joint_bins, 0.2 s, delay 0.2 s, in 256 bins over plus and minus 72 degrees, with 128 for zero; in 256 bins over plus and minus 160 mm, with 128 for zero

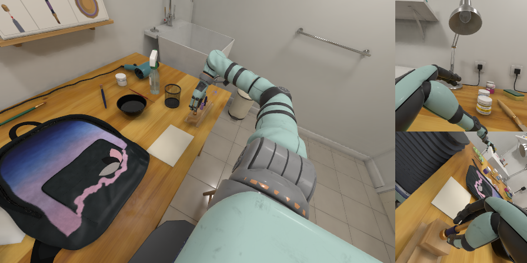R joints 11 83 2 75 158 -117 -61, 390 -524 98, 0 0 -100, 1 100 0, 19, tips 13 24 105, 20 55 105, 6 55 106. L joints -48 52 25 125 46 16 58, 342 449 119, 74 -52 -43, -67 -62 -41, 81, tips 13 10 103, 18 -89 104, 3 -89 105. Torso joints 170. Base. Head -55 43. Camera 153 -68 531, 26 -60 -76, -80 -57 18

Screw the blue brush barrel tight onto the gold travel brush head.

128 128 128 128 128 128 128 28 128 133 128 128 125 129 128 123 128 128 128 128 128 128 128 128 255 128 128 128 128 128 128 128 128 128 128 128 128 128 128 128
